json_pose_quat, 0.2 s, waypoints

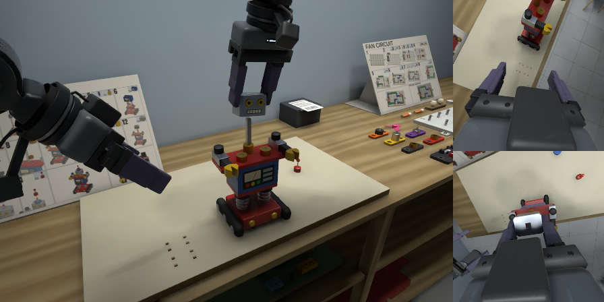R 239 24 279, 19 14 -97, 12 -99 -12, 53. L 146 227 225, 26 -58 -77, -91 -41 0, 90. Base. Camera -219 195 430, 85 -23 -47, -28 -96 -4
{"right": {"position": [0.239, 0.024, 0.279], "rotation": [0.066, -0.991, -0.051, -0.101], "gripper": 0.053}, "left": {"position": [0.146, 0.227, 0.225], "rotation": [0.184, 0.792, -0.509, 0.284], "gripper": 0.090}, "base": [0.000, 0.000, 0.000]}

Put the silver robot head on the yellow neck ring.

{"right": {"position": [0.239, 0.023, 0.275], "gripper": 0.044}, "left": {"position": [0.145, 0.227, 0.225]}}
